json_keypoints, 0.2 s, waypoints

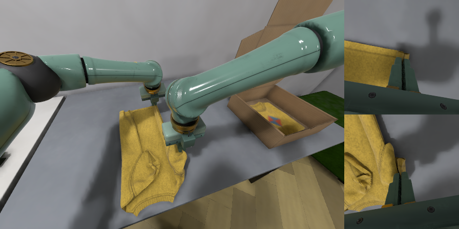R 410 -32 73, 0 -1 -100, 28 -96 1, 2. L 682 94 44, 33 10 -94, 31 -95 1, 3. Base. Head 0 45. Camera 217 0 424, 71 0 -71, 0 -100 0
{"right": {"points": [410.7, -30.9, 192.7, 407.3, -21.2, 72.6, 413.5, -42.6, 72.7]}, "left": {"points": [642.1, 82.4, 156.5, 685.2, 83.0, 43.9, 678.1, 104.8, 43.7]}, "base": [0.0, 0.0, 0.000], "head": [-0.001, 0.786]}

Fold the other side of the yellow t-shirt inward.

{"right": {"points": [414.6, -40.8, 183.0, 411.3, -32.7, 62.9, 417.3, -51.8, 63.1]}, "left": {"points": [643.5, 78.0, 154.4, 687.2, 77.6, 41.9, 679.5, 101.3, 41.6]}, "head": [0.000, 0.785]}
